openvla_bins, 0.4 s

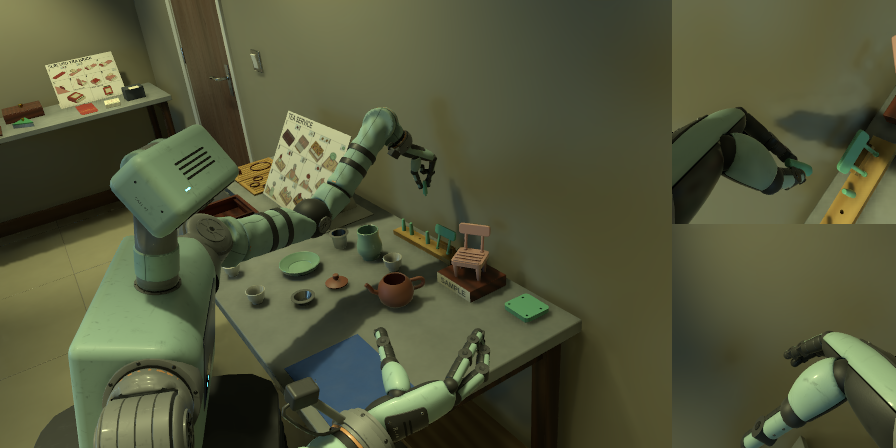R 96 118 611, 18 -61 77, 97 1 -23, 81, tips 13 -10 103, 18 89 104, 3 90 105. L 228 -103 1505, 14 88 45, -95 24 -18, 2, tips 13 -26 105, 14 -44 106, 5 -37 55. Base. Camera 802, -14 -88 -45

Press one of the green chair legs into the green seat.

128 128 128 128 128 128 255 128 128 128 128 128 128 128 128 128 162 146 67 128 122 125 0 128 128 128 128 128 128 128 128 128 128 128 128
